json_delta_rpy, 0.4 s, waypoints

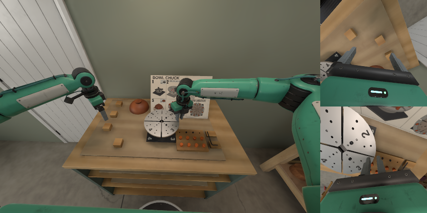R 571 -95 133, 1 1 -100, 45 -89 -1, 19. L 546 342 186, -1 0 -100, 70 71 0, 104. Base. Camera 140 4 604, 75 3 -66, 3 -100 0

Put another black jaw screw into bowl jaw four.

{"right": {"position": {"x": -19.1, "y": -57.6, "z": -2.0}, "rotation": {"roll": -0.5, "pitch": 0.1, "yaw": 45.9}}, "left": {"position": {"x": -0.1, "y": -0.1, "z": -0.1}, "rotation": {"roll": 0.1, "pitch": 0.0, "yaw": 0.0}}, "base": {"forward": 0.0, "left": 0.2, "turn_left": 0.0}}
